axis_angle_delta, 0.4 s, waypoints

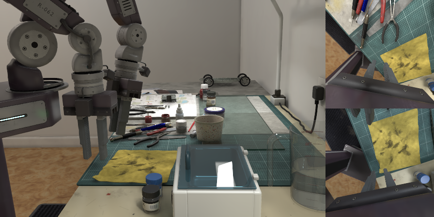R 231 235 60, 0 -1 -100, 78 63 0, 28. L 125 363 64, -1 -26 -97, 100 -3 0, 28. Camera 891 -99 345, -75 62 -25, 64 76 -4

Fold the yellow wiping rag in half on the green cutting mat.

right position: 0.3 -0.2 -4.8
left position: 0.5 -0.6 -5.0; rotation: 0.04 0.15 0.99 0.5
